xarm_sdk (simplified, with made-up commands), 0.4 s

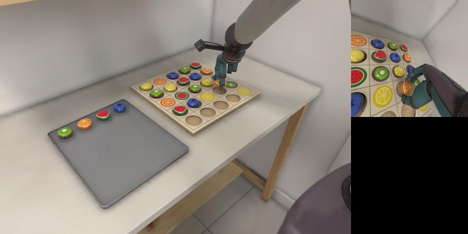R 616 -115 803, 1 0 -100, 82 -57 0, 36, tips 15 19 125, 24 69 125, 6 71 126, -10 42 56, -22 42 51. Camera 53 424 1256, 66 -41 -62, -53 -85 0
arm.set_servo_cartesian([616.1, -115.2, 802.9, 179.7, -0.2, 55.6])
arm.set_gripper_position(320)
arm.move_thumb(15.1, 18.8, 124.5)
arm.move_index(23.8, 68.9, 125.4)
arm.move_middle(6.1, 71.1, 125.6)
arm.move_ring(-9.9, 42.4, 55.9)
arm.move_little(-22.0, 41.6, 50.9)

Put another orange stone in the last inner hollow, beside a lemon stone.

arm.set_servo_cartesian([617.6, -117.7, 783.4, 179.8, -0.1, 55.1])
arm.set_gripper_position(184)
arm.move_thumb(15.1, 27.2, 123.3)
arm.move_index(23.3, 65.6, 124.8)
arm.move_middle(6.0, 66.0, 124.2)
arm.move_ring(-10.1, 42.0, 56.4)
arm.move_little(-21.6, 41.7, 50.8)
